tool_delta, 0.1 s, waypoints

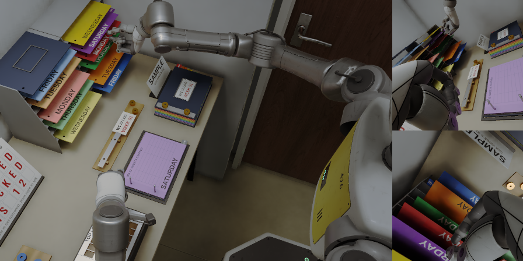R -210 902 992, -93 20 31, 20 98 -6, 0, tips 17 39 134, 18 62 136, 6 47 80, -11 44 71. L -135 968 459, -5 96 26, 20 27 -94, 0, tips 25 -67 95, 24 -59 109, 6 -43 69, -11 -41 63. Base. Camera 1128, 6 82 57, 100 -8 0

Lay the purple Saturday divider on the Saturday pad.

R501497515500499500501t500500500i500499499m500500499r500500499 L499501500501500500500t499502509i499508465m500500501r500500500 B501500500
